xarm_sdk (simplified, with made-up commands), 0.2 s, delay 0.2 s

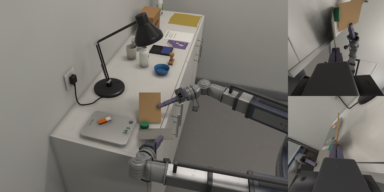R 695 -189 903, 77 59 -23, 17 -55 -82, 1. L 641 -2 885, -12 -94 -31, 10 -32 94, 1. Camera 478 756 1725, 24 -75 -62, -95 -30 0
right.set_servo_cartesian([695.1, -188.6, 903.3, -105.8, -31.8, -44.3])
right.set_gripper_position(9)
left.set_servo_cartesian([641.3, -2.3, 884.9, 108.2, 7.8, -4.8])
left.set_gripper_position(9)

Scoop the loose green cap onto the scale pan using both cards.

right.set_servo_cartesian([695.1, -188.4, 903.7, -106.0, -31.9, -44.2])
right.set_gripper_position(0)
left.set_servo_cartesian([648.0, -26.3, 883.9, 108.2, 7.8, -4.8])
left.set_gripper_position(2)
